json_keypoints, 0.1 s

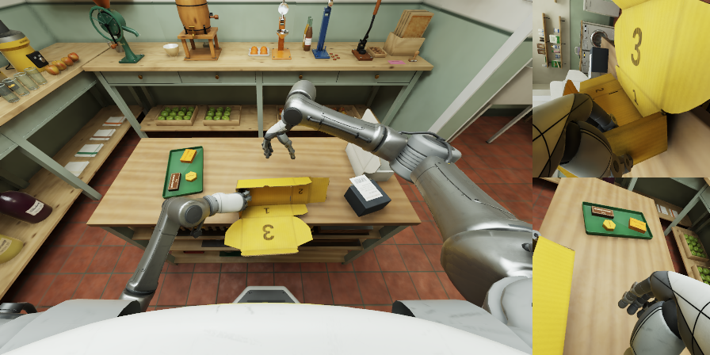R 619 -51 983, -22 -24 -95, 45 83 -31, 89, tips 10 -2 134, 25 103 135, 7 103 135, -11 104 131. L 491 111 871, 72 -2 -70, 1 100 -1, 4, tips 18 -46 132, 24 -65 135, 6 -66 133, -11 -66 131. Base. Head 0 52. Camera 130 1 1475, 61 0 -79, 0 -100 0
{"right": {"points": [645.2, -22.8, 1096.3, 594.3, -96.5, 999.7, 643.5, -5.8, 965.6], "thumb": [10.1, -1.6, 133.8], "index": [25.2, 103.4, 135.4], "middle": [6.5, 103.4, 135.4], "ring": [-10.9, 104.0, 131.4]}, "left": {"points": [405.3, 112.4, 955.0, 491.5, 122.3, 871.3, 491.3, 98.7, 871.6], "thumb": [18.0, -45.9, 131.9], "index": [24.0, -65.4, 135.5], "middle": [6.1, -65.8, 133.5], "ring": [-11.1, -66.1, 130.7]}, "base": [0.0, 0.0, 0.000], "head": [0.001, 0.909]}

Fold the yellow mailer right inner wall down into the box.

{"right": {"points": [671.4, -77.3, 1088.4, 630.9, -141.2, 980.5, 670.0, -41.3, 961.6], "thumb": [10.2, -1.6, 133.9], "index": [25.2, 103.0, 135.4], "middle": [6.5, 103.0, 135.4], "ring": [-10.9, 103.7, 131.4]}, "left": {"points": [438.5, 120.4, 967.0, 507.5, 128.6, 868.7, 507.4, 108.6, 869.0], "thumb": [18.0, -69.6, 120.7], "index": [22.0, -45.4, 127.4], "middle": [6.0, -60.5, 131.5], "ring": [-11.1, -63.2, 129.6]}, "base": [0.0, 0.1, 0.000], "head": [0.000, 0.906]}
